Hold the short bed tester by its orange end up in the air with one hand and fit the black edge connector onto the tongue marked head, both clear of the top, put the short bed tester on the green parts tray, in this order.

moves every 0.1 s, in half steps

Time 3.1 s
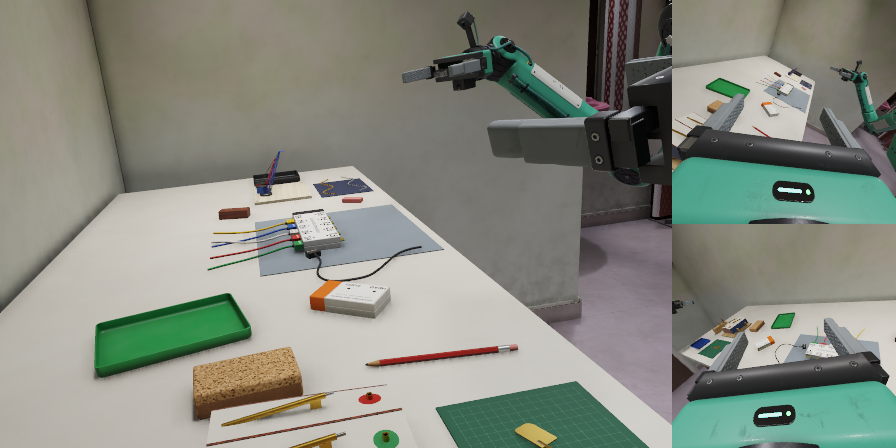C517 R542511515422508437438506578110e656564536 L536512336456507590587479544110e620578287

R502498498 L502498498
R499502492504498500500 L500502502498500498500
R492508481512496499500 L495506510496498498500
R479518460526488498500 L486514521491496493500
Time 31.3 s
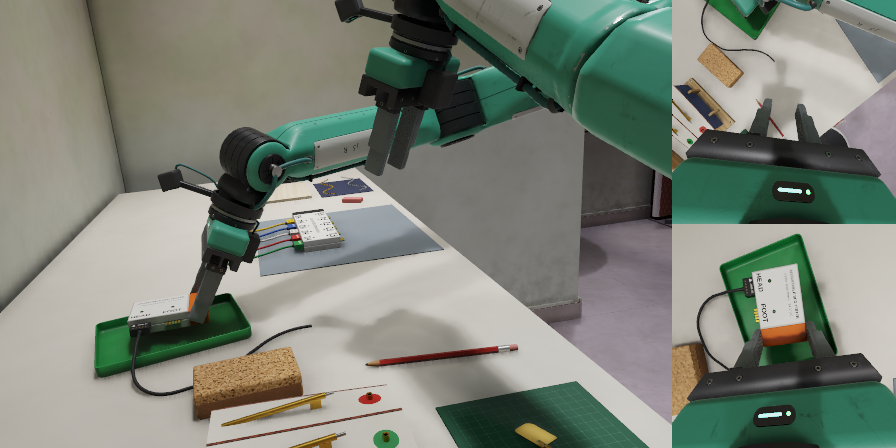C517 R446579415454588489475500597060e546525478 L511533402470593521565504576034e559519311

R504504500
R502506500
R502508500
R502510500
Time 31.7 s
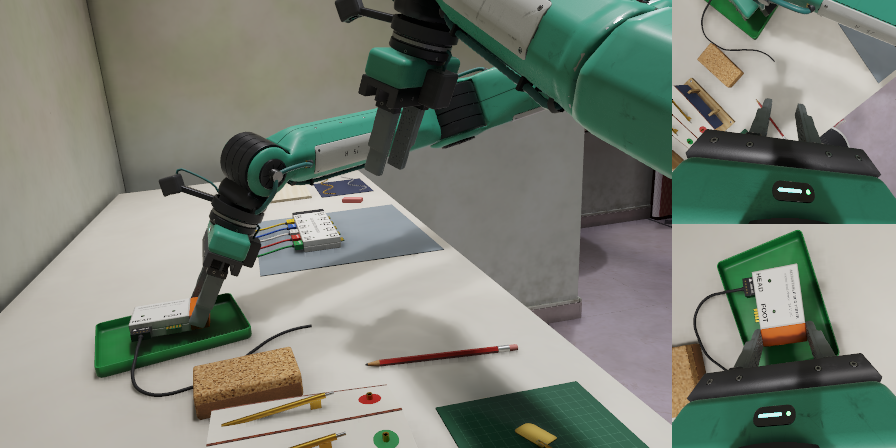C517 R446581415454588489475500597060e546526478 L511533402470593521565504576034e559519311

R502510500
R504508500
R504508500
R502508500
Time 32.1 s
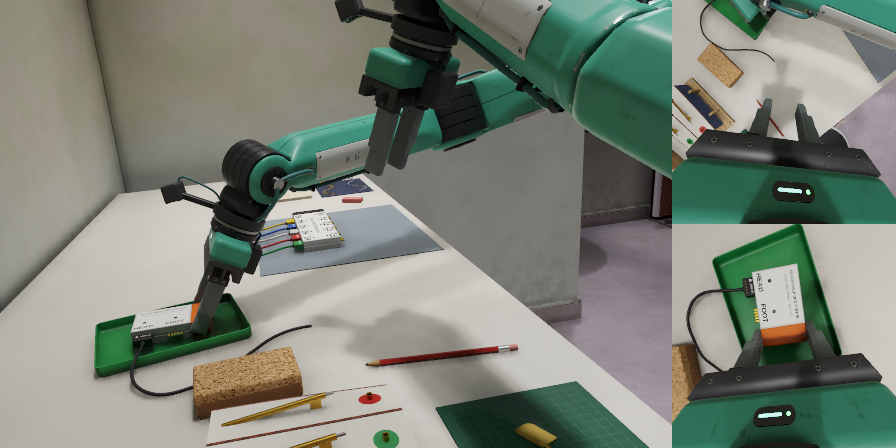C517 R446583415454588489475500597060e546527478 L511532402470593521565504576034e559519311

R502496500
hold
hold
hold
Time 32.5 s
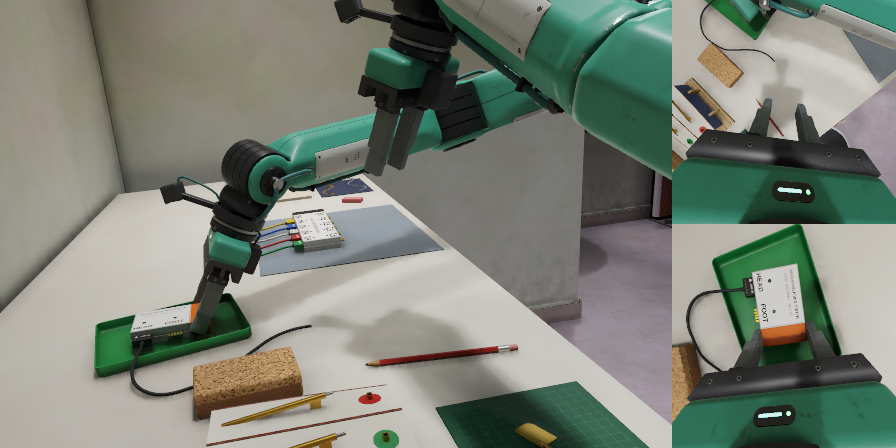C517 R446583415454588489475500597060e546527477 L511533402470593521564504576034e559519311

hold
hold
R502498498500500500513
hold
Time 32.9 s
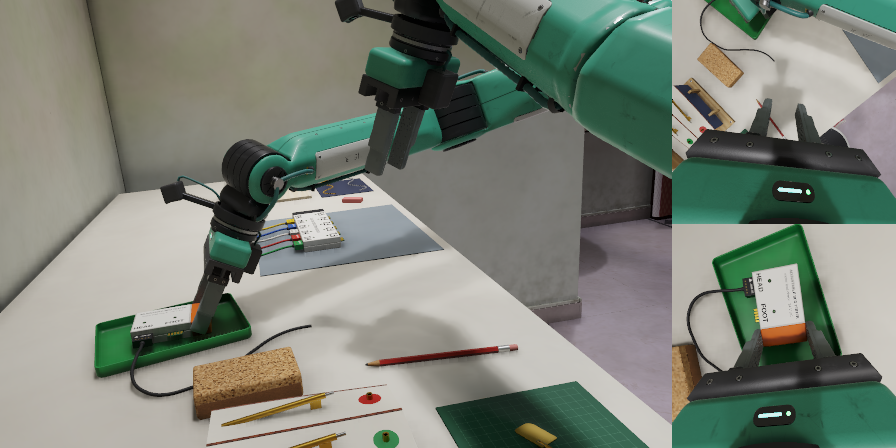C517 R446583415454588489476500597061e546527477 L511532402470593521565504576034e559519311

hold
hold
R504496500
R506488501
R508474503
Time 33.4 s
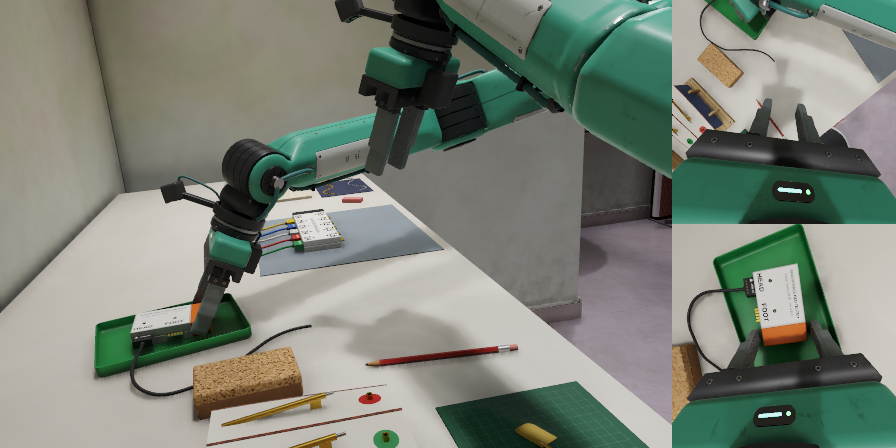C517 R446582415454588489475500597073e546526478 L511533402470593521565504576034e559519311

R510448503
R516426503
R520404502
R522402504
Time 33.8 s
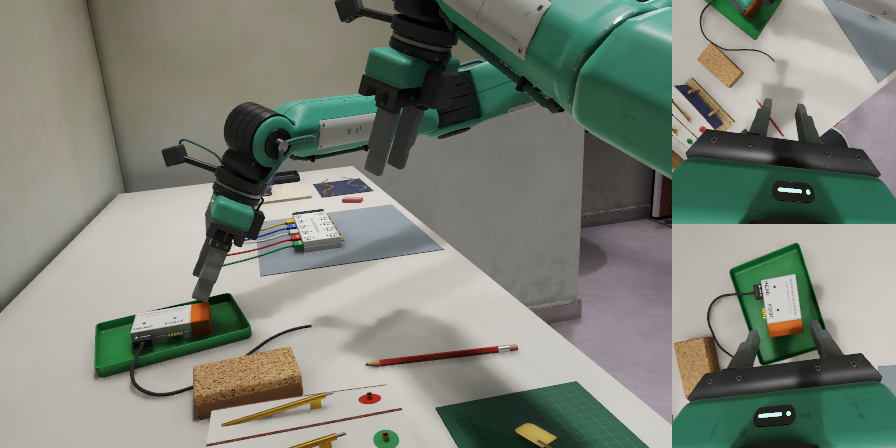C517 R449569416454588489476500597073e545521483 L511533402470593521565504576034e559519311

R518412502
R514436503
R508462501
R504482500
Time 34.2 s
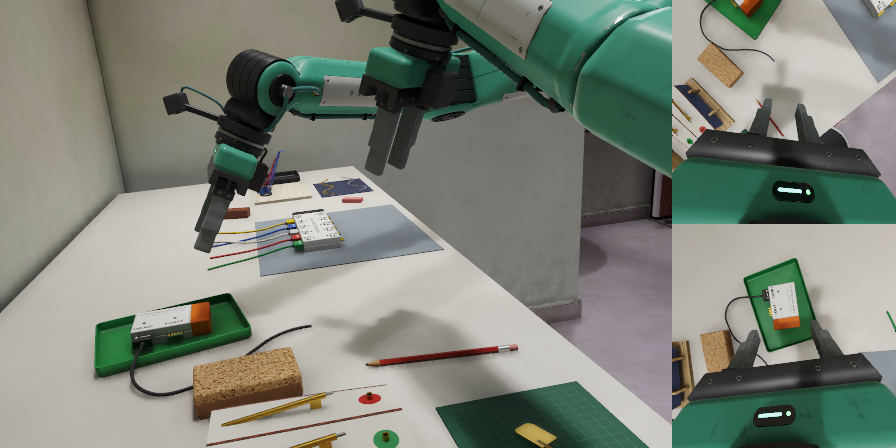C517 R451555417454588489476500597073e545515486 L511532402470593521565504576034e559519311

hold
hold
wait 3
R502500498
hold
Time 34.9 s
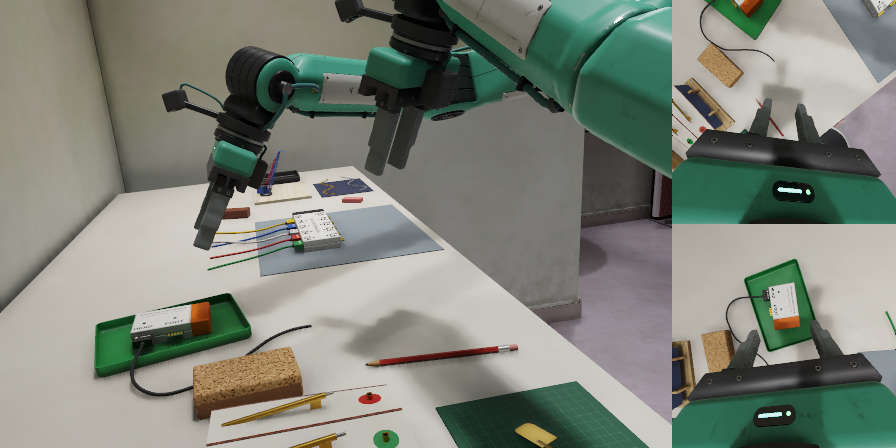C517 R451554416454588489476500597073e545515486 L511532402470593521565504576034e559519311

hold
hold
hold
hold
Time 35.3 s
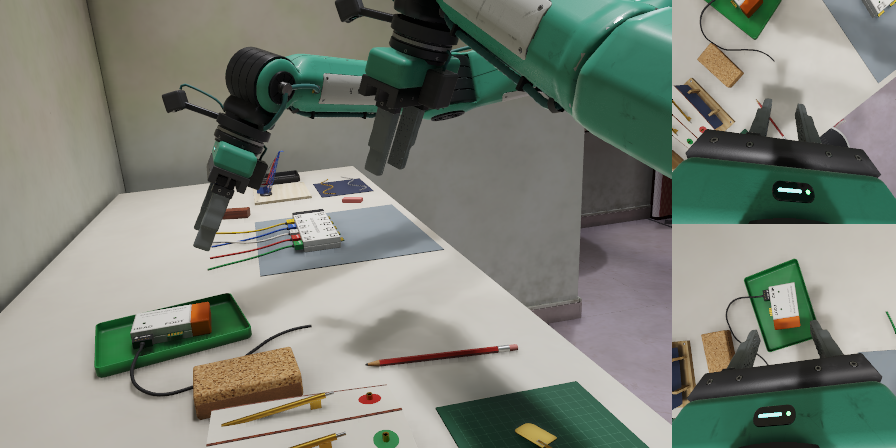C517 R451555416454588489475500597073e545515486 L511532402470593521565504576034e559519311

hold
hold
hold
hold
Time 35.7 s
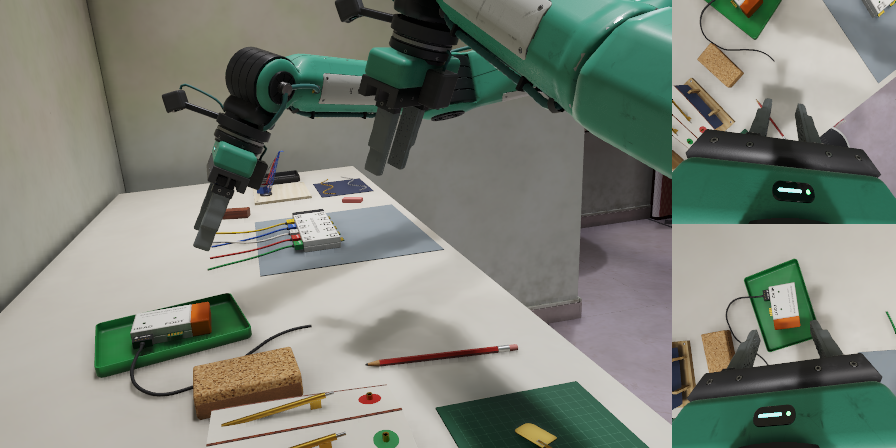C517 R451554416454588489475500597073e545515486 L511533402470593521565504576034e559519311

done
